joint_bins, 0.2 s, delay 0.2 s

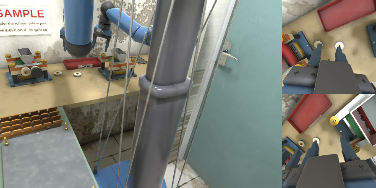R joints -25 12 99 0 -97 54, 508 -19 171, 21 9 -97, -48 -86 -18, 62. L joints -11 10 96 -3 -89 -24, 556 137 152, 30 0 -95, -54 -83 -17, 40. Torso joints 797. Base. Camera -563 411 572, 70 -50 -51, -52 -85 12

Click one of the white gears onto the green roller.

116 129 111 128 153 78 169 139 124 132 127 134 171 109 128 128 128 128
